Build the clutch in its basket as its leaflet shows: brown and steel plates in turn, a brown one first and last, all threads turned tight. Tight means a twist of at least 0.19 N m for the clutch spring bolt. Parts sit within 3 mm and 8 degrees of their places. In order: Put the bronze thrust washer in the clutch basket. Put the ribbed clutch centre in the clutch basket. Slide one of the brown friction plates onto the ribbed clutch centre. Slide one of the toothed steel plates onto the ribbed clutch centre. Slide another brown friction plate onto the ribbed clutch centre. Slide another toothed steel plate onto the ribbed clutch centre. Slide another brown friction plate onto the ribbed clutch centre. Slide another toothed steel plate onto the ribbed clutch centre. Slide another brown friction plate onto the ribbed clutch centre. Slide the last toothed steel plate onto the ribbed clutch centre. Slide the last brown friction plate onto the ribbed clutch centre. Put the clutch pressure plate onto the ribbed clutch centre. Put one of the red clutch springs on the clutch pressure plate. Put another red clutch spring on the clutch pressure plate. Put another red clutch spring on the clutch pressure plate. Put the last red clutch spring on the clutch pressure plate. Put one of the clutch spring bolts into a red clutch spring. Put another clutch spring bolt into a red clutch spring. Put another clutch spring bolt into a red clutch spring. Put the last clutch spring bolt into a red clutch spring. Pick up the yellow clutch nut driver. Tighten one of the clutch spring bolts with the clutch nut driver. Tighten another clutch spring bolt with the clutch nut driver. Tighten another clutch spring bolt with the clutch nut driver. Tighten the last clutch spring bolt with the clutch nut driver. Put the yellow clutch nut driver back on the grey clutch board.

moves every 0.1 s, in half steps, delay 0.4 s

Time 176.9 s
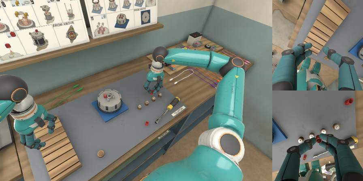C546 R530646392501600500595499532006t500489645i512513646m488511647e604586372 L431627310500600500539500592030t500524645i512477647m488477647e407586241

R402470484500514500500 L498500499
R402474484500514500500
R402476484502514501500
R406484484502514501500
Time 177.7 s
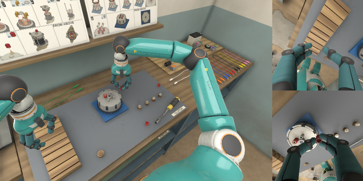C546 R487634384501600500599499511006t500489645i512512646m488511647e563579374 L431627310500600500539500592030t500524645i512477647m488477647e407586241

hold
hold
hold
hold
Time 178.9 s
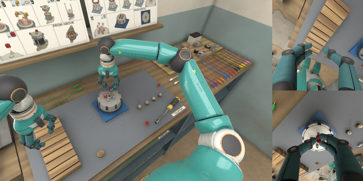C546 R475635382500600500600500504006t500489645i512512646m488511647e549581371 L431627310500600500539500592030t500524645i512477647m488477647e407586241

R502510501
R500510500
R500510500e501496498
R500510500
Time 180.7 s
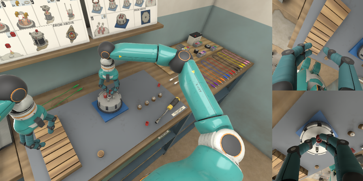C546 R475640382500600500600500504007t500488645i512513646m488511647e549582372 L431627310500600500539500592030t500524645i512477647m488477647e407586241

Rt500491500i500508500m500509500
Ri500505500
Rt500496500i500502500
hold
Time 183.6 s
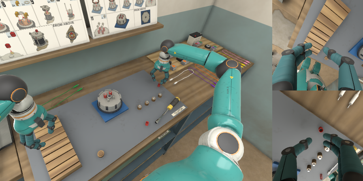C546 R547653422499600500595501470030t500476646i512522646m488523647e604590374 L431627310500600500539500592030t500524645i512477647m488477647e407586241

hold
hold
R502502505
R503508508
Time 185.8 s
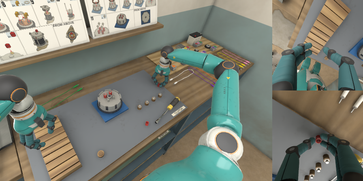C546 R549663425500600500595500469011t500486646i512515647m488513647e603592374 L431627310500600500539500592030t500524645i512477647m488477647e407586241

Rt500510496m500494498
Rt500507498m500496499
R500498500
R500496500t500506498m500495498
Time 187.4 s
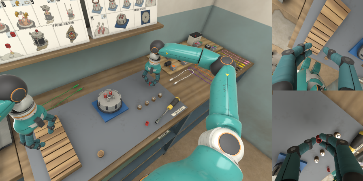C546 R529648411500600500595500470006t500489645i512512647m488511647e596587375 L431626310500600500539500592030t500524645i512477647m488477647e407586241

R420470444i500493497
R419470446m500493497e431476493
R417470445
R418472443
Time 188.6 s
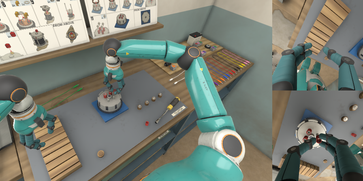C546 R481634377500600500595500470005t500489645i512511646m488510646e556577372 L430627310500600500539500592030t500524645i512477647m488477647e407586241

hold
R500500500500500500500
hold
hold
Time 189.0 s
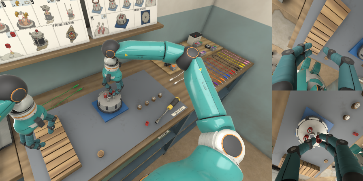C546 R480635376500600500595500470005t500489645i512512646m488510646e555578372 L431627310500600500539500592030t500524645i512477647m488477647e407586241

R500502500
R501506503
R501510503
R502510501
R502508501
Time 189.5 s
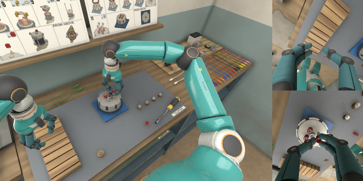C546 R480635376500600500595500469005t500489645i512512646m488510646e555578372 L431627310500600500539500592030t500524645i512477647m488477647e407586241

R500508500
R500510500
R500512500
R500512500
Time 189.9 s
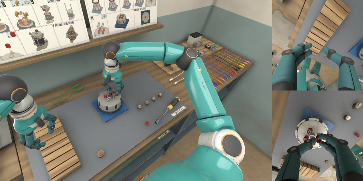C546 R480637376500600500595500470005t500489645i512512646m488510646e555579372 L431627310500600500539500592030t500524645i512477647m488477647e407586241

R500510500
R500508500
R500506500
Rt500509496i500494498m500494498
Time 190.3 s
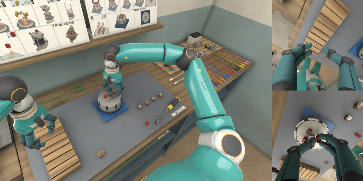C546 R480639376500600500595500469005t500489645i512511646m488510646e555579373 L431627310500600500539500592030t500524645i512477647m488477647e407586241

hold
hold
Rt500504498i500497499m500497499
Rt500499500i500499500m500499500
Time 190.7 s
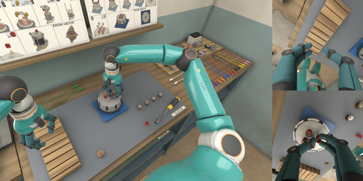C546 R480641376500600500595500469005t500489645i512511646m488510646e555580373 L431627310500600500539500592030t500524645i512477647m488477647e407586241

Rt500498500i500501500m500501500
Rt500498500i500503500m500503500
Rt500497500i500504500m500504500
Rt500492500i500508500m500508500
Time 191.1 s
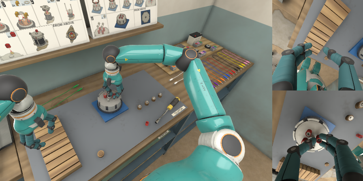C546 R480641376500600500595500469006t500489645i512512647m488511647e555580373 L431627310500600500539500592030t500524645i512477647m488477647e407586241

Rt500490500i500509500m500510500
Ri500506500
hold
Rt500499500
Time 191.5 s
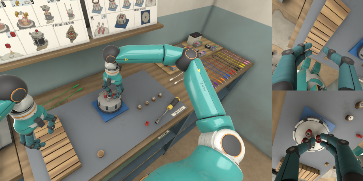C546 R480641376500600500595500469012t500486646i512515647m488513647e555580373 L431627310500600500539500592030t500524645i512477647m488477647e407586241

R500494500e500490496
R500484500
R509476495
R524474487
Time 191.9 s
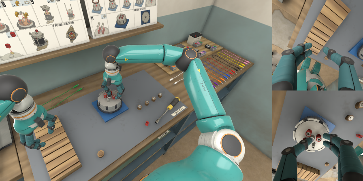C546 R480641376500600500595500469029t500476646i512522647m488523647e555580373 L431627310500600500539500592030t500524645i512477647m488477647e407586241

R545480474
R568498461
R581516453
R583528452
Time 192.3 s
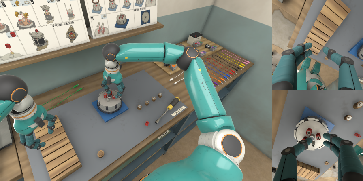C546 R481638376500600500595500469030t500476646i512522647m488523647e556578372 L431627310500600500539500592030t500524645i512477647m488477647e407586241

R582536454e573504503
R582542454e571504499
R583544452
R581544453
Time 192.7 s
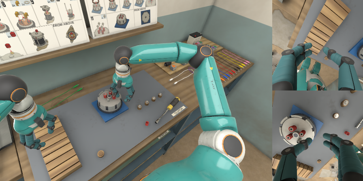C546 R494637368500600501595501470030t500476646i512522647m488523647e569576374 L431627310500600500539500592030t500524645i512477647m488477647e407586241

R572544458
R553544469
R532540482
R515528491
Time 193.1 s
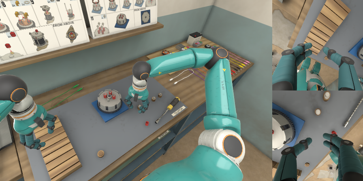C546 R512646358499600501595501469030t500476646i512522647m488523647e585577374 L431627310500600500539499592030t500524645i512477647m488477647e407586241

R503518497
hold
hold
hold
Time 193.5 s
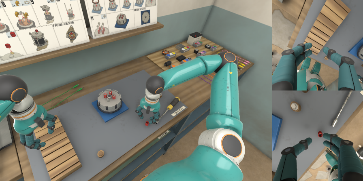C546 R524655351500600501595501469030t500476646i512522647m488523647e594582374 L431627310500600500539500592030t500524645i512477647m488477647e407586241

R503504503498516499500t500505500i500495500m500495500
R505512504498530499500i500494500m500494500
R503522503500524500500t500505500i500494500m500494500e497502501
R502526501500514500500t500505500i500494500m500494500
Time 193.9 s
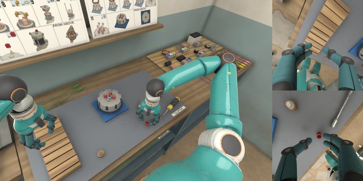C546 R525657351500600500595500469030t500476646i512522647m488523647e594582374 L431627310500600500539500592030t500524645i512477647m488477647e407586241

R500518500t500505500i500494500m500494500
Rt500505500i500494500m500494500
R500502500t500505500i500494500m500494500
R500500500t500505500i500494500m500494500
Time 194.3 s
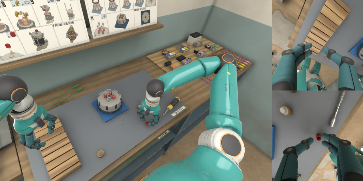C546 R526660352500600500590500456020t500481646i512517647m488518647e594583374 L431627310500600500539500592030t500524645i512477647m488477647e407586241

R500494500t500501499i500498499m500498499
R497486501t500505498i500497498m500496498
R489468506t500508496i500495497m500494497
R475452511500498500500t500510496i500493497m500493497
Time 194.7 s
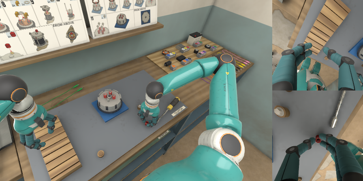C546 R526662352500600499589500453009t500486646i512511647m488512647e594584375 L431627310500600500539500592030t500524645i512477647m488477647e407586241

R450448519500494500500
R428448529501492498500m500493497
R415448532501492498500e428474500
R410448534500492500500e425476497
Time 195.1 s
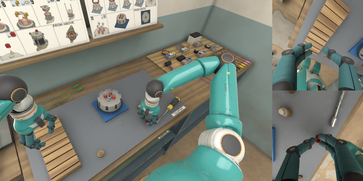C546 R525659352500600499588500453007t500487646i512510647m488511647e594583374 L431627310500600500539500592030t500524645i512477647m488477647e407586241

R412450535502490501500e426482495
R410450534502490501500e422488493
R409454536500492500500e419492490
R409462536500492500500e419496485
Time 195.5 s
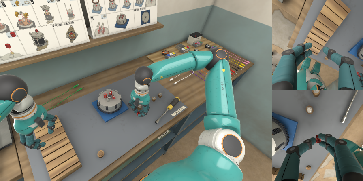C546 R511647357501600499591499458006t500487645i512509647m488511647e582578374 L431627310500600500539500592030t500524645i512477647m488477647e407586241

R412478535501492503500e420502483
R422494531501492503500
R449506521
R475510511502498501500
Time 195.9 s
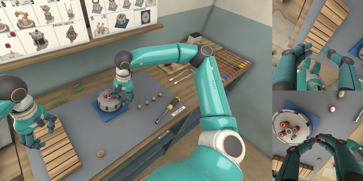C546 R491636365501600499593499464006t500487645i512509647m488511647e565575373 L431627310500600500539500592030t500524645i512477647m488477647e407586241

R492506503
hold
R500500500
hold
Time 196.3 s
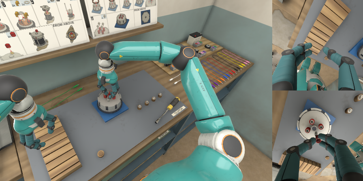C546 R475634371501600499595499469006t500487645i512509647m488511647e550577369 L430627310500600500539500592030t500524645i512477647m488477647e407586241

hold
hold
hold
R500502500
R503506499
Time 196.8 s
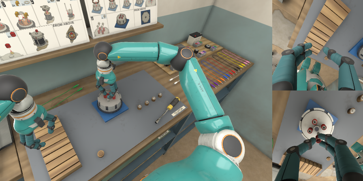C546 R474635371500600500595500470006t500487645i512509647m488511647e549577369 L431627310500600500539500592030t500524645i512477647m488477647e407586241

R503508499
R503508499
R500508500
R500510500
R500510500
R500510500
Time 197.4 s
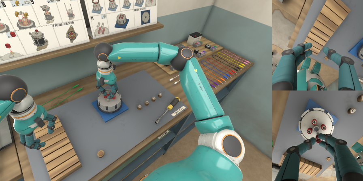C546 R474636371500600500595500470006t500487645i512509647m488511647e549578370 L431627310500600500539500592030t500524645i512477647m488477647e407586241

R500510500
R500510500
R500508500
R500506500
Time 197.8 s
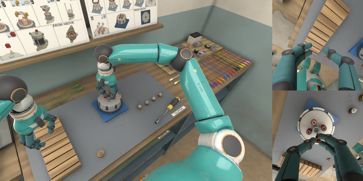C546 R474638371500600500595500470006t500487645i512509647m488511647e549578370 L431627310500600500539500592030t500524645i512477647m488477647e407586241

hold
hold
hold
Rt500504498i500497499m500496498
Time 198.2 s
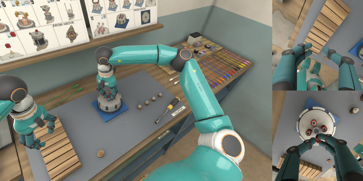C546 R474640371500600500595500470006t500487645i512509647m488511647e549579370 L431627310500600500539500592030t500524645i512477647m488477647e407586241

Rt500499500i500499500m500499500
Rt500498500i500502500m500501500
Rt500498500i500503500m500503500
Rt500497500i500504500m500504500
Rt500493500i500510500m500509500
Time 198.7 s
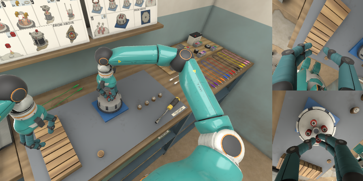C546 R474640371500600500595500470007t500487645i512509647m488511647e549580370 L431627310500600500539500592030t500524645i512477647m488477647e407586241

Rt500492500i500511500m500510500
hold
Rm500504500
hold
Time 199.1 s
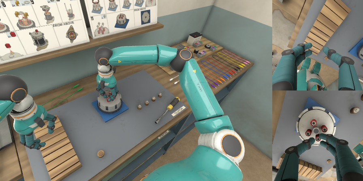C546 R474640371500600500595500470013t500483646i512513647m488514647e549580370 L431627310500600500539500592030t500524645i512477647m488477647e407586241

R500496500
R500488500
R500476500
R500466500
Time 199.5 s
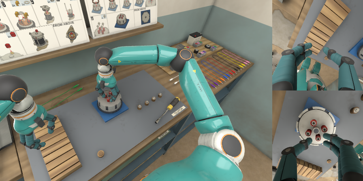C546 R474640371500600500595500470029t500476646i512523647m488523647e549579370 L431627310500600500539500592030t500524645i512477647m488477647e407586241

R500472500
R500486500
hold
hold
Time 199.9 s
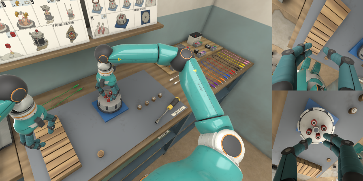C546 R474637371500600500595500470030t500476646i512523647m488523647e549579370 L431627310500600500539500592030t500524645i512477647m488477647e407586241

hold
Rt500497501i500503501m500502501
Rt500485504i500515503m500515503
Rt500469504i500532503m500530503
Rt500457500i500539501m500542500
Rt500467497i500536497m500537497
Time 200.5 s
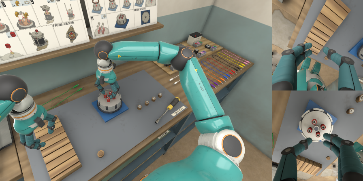C546 R474634371500600500595500470030t500476646i512523647m488523647e549577369 L431627310500600500539500592030t500524645i512477647m488477647e407586241

Rt500481496m500523496
Rt500490497i500511497
hold
hold
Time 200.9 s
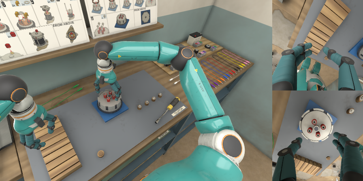C546 R474634371500600500595500470102t500440650i512558651m488558651e549577369 L431627310500600500539500592030t500524645i512477647m488477647e407586241

hold
R517502501500498500500t500509500i500492500m500492500
R534504502t500512500i500488500m500488500
R547504504500496500500t500511499i500490499m500490499
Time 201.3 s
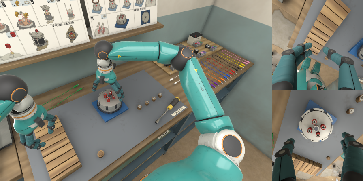C546 R474634371500600500595500470126t500425646i512574647m488573647e549577369 L431627310500600500539500592030t500524645i512477647m488477647e407586241

R552504502500494500500t500508499i500491499m500491499
R556504503500494500500t500507499i500490499m500490499
R557504504498494499500t500506500i500489500m500489500
R555506505498494499500t500506500i500488500m500488500e552496506
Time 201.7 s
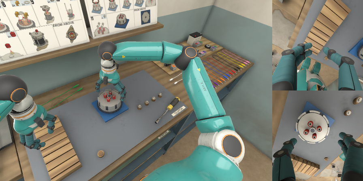C546 R479634371500600500596500471112t500435646i512564648m488564648e553577371 L431627310500600500539500592030t500524645i512477647m488477647e407586241

R555508505t500507500i500488496m500488496
R551512503500496500500t500508500i500488492m500488492
R549522503500494500500t500508500i500487485m500487485
R545530503500494500500t500508498i500488488m500488488
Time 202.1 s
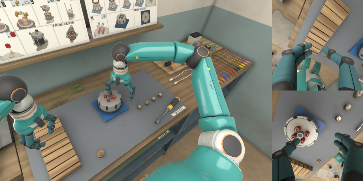C546 R491635372500600500597500475092t500443645i512552647m488552647e565577373 L431627310500600500539500592030t500524645i512477647m488477647e407586241

R542536504500494500500t500509493i500489492m500489492
R540538503500494500500t500509490i500490497m500490497
R539540502499494497500t500513486i500489499m500489499
R536542503t500511490i500489500m500489500
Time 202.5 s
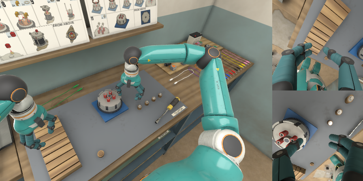C546 R502639373500600500598500479065t500452645i512534635m488534635e576578375 L431627310500600500539500592030t500524645i512477647m488477647e407586241

R532544501500496500500t500508494i500495500m500495500
R525542503500494500500t500506499i500496500m500496500
R517540501t500505500
R509534500t500508500
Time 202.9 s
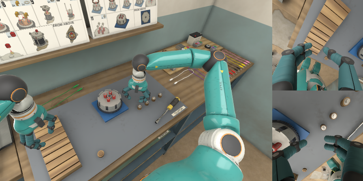C546 R511647374500600500599500483038t500467633i512522630m488522630e584581376 L431627310500600500539500592030t500524645i512477647m488477647e407586241

R504528500t500507500e502502501
R502520501t500506500
R498512499t500500499
Rt500502499i500497499m500497499
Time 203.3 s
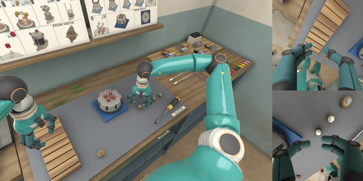C546 R516657374501600500599499486025t500475630i512517631m488517631e589585376 L431627310500600500539500592030t500524645i512477647m488477647e407586241

R500502500t500502500i500499500m500499500
Rt500503499i500498499m500498499
Rt500501501i500501501m500501501
hold
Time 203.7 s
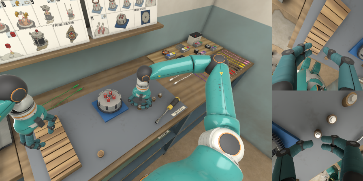C546 R516660374501600500599499486019t500480629i512516630m488516630e589586377 L431627310500600500539500592030t500524645i512477647m488477647e407586241

Rt500500501
Ri500501500m500501500
R501502503499498502500
R504506506
R504508506500498500500
R502508505
R501508503502498501500
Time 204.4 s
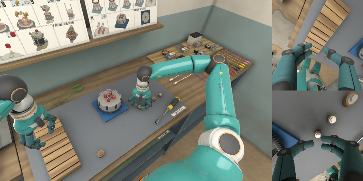C546 R516661374500600500599500486016t500483630i512516631m488516631e589586377 L431627310500600500539500592030t500524645i512477647m488477647e407586241

R502510501
R502510501500500500500
R500510500
R498510499
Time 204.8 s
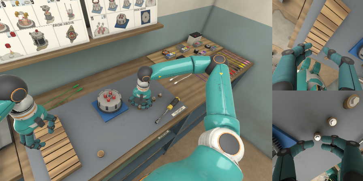C546 R517662376500600500599500487017t500483630i512516631m488516631e589587377 L431627310500600500539500592030t500524645i512477647m488477647e407586241

R500512500
R500512500
R500500500
hold
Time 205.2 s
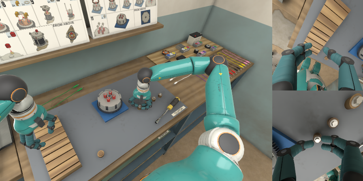C546 R517664376500600500599500488017t500483630i512516631m488516631e590588377 L431627310500600500539500592030t500524645i512477647m488477647e407586241

hold
hold
hold
Ri500500501
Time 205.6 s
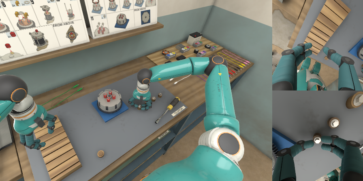C546 R517665376500600500599500488017t500482630i512516630m488516631e589588377 L431627310500600500539500592030t500524645i512477647m488477647e407586241

hold
R500498500
R500496500
R500496500
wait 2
Rt500503500i500497500m500497500
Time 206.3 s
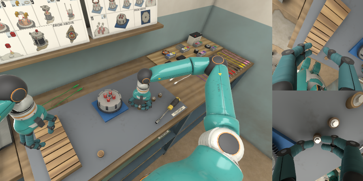C546 R517665376500600500599500488017t500482630i512516631m488516631e589588377 L431627310500600500539500592030t500524645i512477647m488477647e407586241

Rt500505500i500494500m500495500
Rt500505500m500495500
Rt500504500i500494500m500495500
Rt500504500i500500499m500495500
Rm500495500
